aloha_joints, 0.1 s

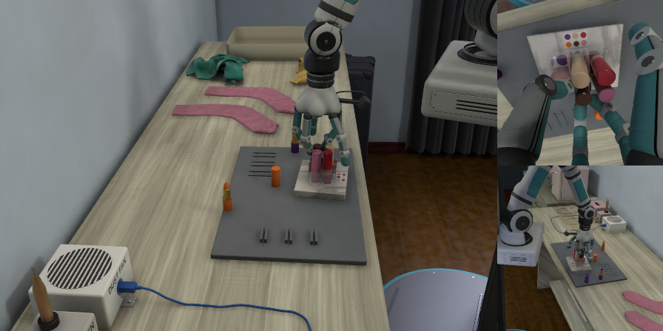R joints -36 23 130 6 24 -14, 379 242 884, 1 5 -100, 71 70 4, 19, tips 0 -17 147, 89 -29 145, 11 16 147, -8 12 145, -89 -29 145. Torso joints 704. Camera 0 1263 1435, 42 -77 -48, -89 -46 -3
[-0.622, 0.403, 2.275, 0.097, 0.427, -0.247, 0.12, 0.000, -0.017, 0.147, 0.089, -0.029, 0.145, 0.011, 0.016, 0.147, -0.008, 0.012, 0.145, -0.089, -0.029, 0.145, 0.704]

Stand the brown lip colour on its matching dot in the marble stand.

[-0.622, 0.404, 2.275, 0.097, 0.426, -0.247, 0.15, 0.000, -0.021, 0.147, 0.091, -0.029, 0.144, 0.013, 0.018, 0.147, -0.010, 0.015, 0.145, -0.091, -0.030, 0.144, 0.704]
